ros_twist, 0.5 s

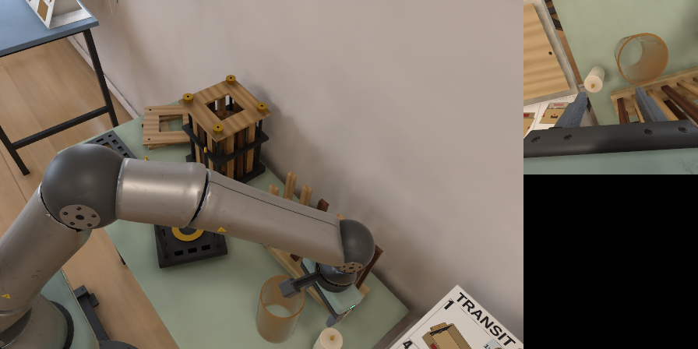R 515 -309 245, -1 1 -100, 16 99 0, 72. Base. Camera 214 -436 985, 42 46 -78, 78 -62 6

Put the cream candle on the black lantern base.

twist: {linear: {x: 0.032, y: -0.095, z: -0.128}, angular: {x: 0.00, y: 0.00, z: -0.08}}
gripper: {position: 0.072}
cmd_vel: {linear: {x: 0.000, y: 0.000}, angular: {z: 0.000}}
